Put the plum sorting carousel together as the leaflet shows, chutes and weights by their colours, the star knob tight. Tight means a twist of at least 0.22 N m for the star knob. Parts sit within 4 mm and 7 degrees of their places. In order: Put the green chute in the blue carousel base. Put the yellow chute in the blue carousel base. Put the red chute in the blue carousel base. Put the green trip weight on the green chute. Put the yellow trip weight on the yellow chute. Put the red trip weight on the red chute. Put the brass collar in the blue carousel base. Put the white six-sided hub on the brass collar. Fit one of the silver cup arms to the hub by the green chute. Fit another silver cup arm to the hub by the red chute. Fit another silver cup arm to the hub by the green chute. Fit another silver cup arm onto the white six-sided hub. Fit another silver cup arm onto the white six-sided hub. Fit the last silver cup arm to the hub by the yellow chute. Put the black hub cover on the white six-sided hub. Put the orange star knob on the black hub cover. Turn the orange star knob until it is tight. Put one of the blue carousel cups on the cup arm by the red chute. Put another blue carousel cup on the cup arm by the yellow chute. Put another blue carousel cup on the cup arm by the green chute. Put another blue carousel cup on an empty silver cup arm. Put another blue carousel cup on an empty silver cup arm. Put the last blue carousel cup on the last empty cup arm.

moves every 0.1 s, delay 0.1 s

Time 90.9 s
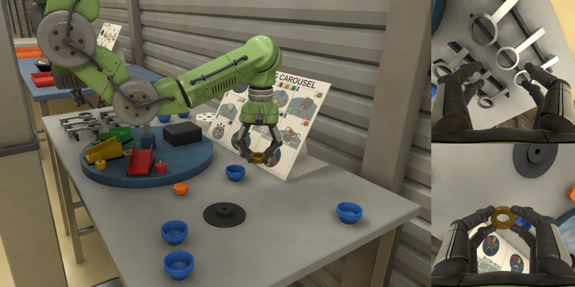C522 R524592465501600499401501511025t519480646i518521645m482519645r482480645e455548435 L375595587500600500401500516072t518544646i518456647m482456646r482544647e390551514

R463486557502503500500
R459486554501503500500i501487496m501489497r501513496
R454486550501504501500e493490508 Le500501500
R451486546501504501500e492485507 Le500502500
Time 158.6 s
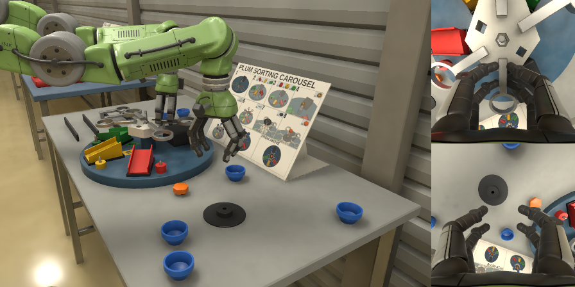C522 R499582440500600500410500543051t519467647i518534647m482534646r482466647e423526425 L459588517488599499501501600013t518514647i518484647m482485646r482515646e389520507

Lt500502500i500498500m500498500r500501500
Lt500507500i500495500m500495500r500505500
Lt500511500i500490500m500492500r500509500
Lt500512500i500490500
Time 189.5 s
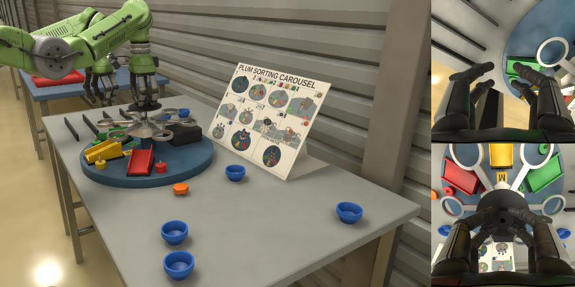C522 R443574517500600500447500585013t519485645i518515645m482515645r482484645e401530455 L400580548500600500589500455031t519524647i518477646m482476647r482523647e336533508

Ri502485494m502485494r502516494
R500499498i502485494m502485494r502516493
Ri502485494m502485494r502517493
Ri502485494m502485494r502516493
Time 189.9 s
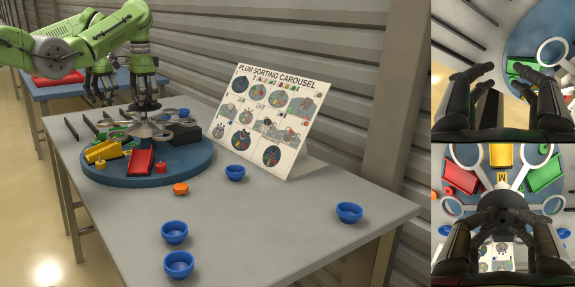C522 R443574517500600500447500585013t519485645i518515645m482515645r482484645e401530455 L400580548500600500589500455031t519524647i518477646m482476647r482523647e336533508

Ri502486494m502485494r502516493
Ri502486494m502485494r502516493
R499502499i502485494m502485494r502516493
R500506498i502485494m502485494r502516493
R500510498i502485494m502485494r502516493
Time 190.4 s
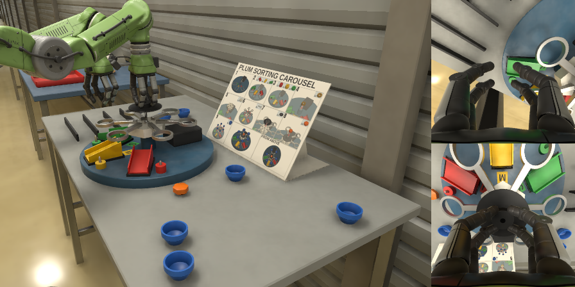C522 R443575517500600500447500585013t519485645i518515645m482515645r482484645e401531455 L400580548500600500589500455031t519524647i518477646m482476647r482523647e336533508

R500511498i502485494m502485494r502516493
R499513499i502485494m502485494r502516494
R499514499i502485494m502485494r502516494
R499514499i502485494m502485494r502516493
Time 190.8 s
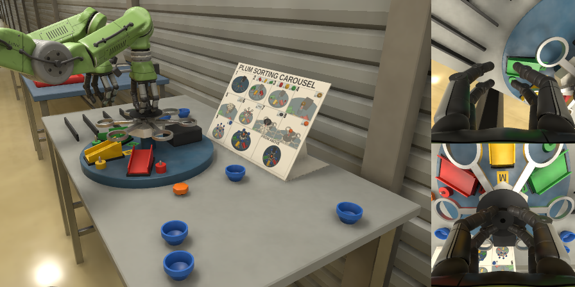C522 R443581517500600500447500585013t519485645i518515645m482515645r482484645e401533454 L400580548500600500589500455031t519524647i518477646m482476647r482523647e336533508

R500512499i502486494m502486494r502516493
R499508499i502486494m502486494r502516493
R499504498i502486494m502486494r502516494
Ri502486494m502485494r502516494
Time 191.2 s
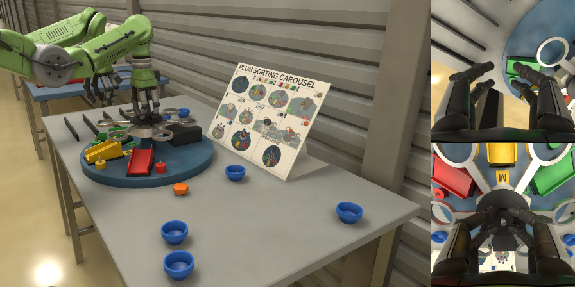C522 R443584517500600500447500585013t519486645i518515645m482515645r482484645e400534454 L400580548500600500589500455031t519524647i518477646m482476647r482523647e336533508

Ri502485494m502485494r502516494
R499501499i502485494m502485494r502516494
Rt499505498i501493497m501492497r501508497
Rt500501500i500500501m500500501r500501500
R499500499t500499500i500501500m500501500r500499500
Rt500498500i500501500m500501500r500499500
Rt500498500i500502500m500502500r500498500
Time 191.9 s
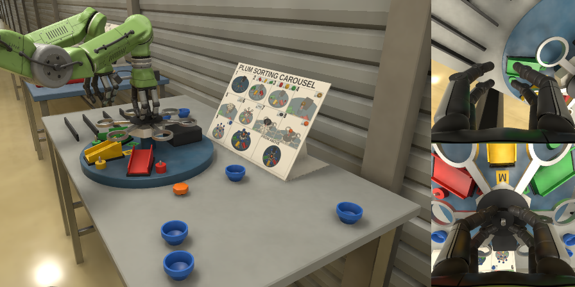C522 R443584517500600500447500585017t519483645i518517645m482517645r482482645e400534454 L400580548500600500589500455031t519524647i518477646m482476647r482523647e336533508

Rt500497500i500503500m500503500r500498500
Rt499489500i500510500m500511500r500490500
Rt499482501i500517501m500518501r500483501
Rt499482501i500518501m500519501r500481501
Rt500489501i500516501m500516501r500484501
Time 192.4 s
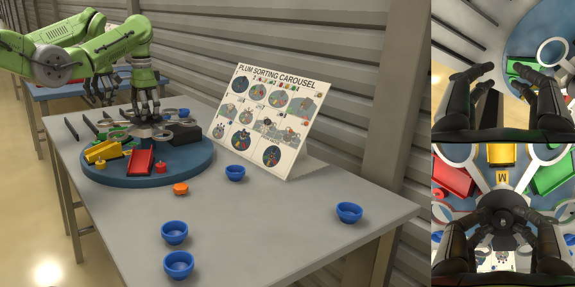C522 R443584517500600500447500585047t518467646i518530646m482530646r482469646e400534454 L400580548500600500589500455031t519524647i518477646m482476647r482523647e336533508

Rt500498500i500512500m500512500r500488500
R500495498500499500500t500497500i500515499m500514499r500485499
R500487496t500495500i500515499m500514499r500485499
R503478486500493500500t500495500i500505500m500505500r500496500
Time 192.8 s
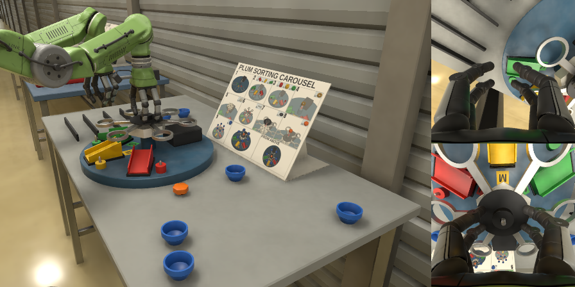C522 R443582516500600500446500584069t518462646i518546646m482546646r482452646e400534453 L400580548500600500589500455031t519524647i518477646m482476647r482523647e336533508

R505475473500486500500i500496501m500496501r500505501 L499499499
R510484456500477500500i500492501m500492501r500509501
R515497443499471500500
R520509438499467500500
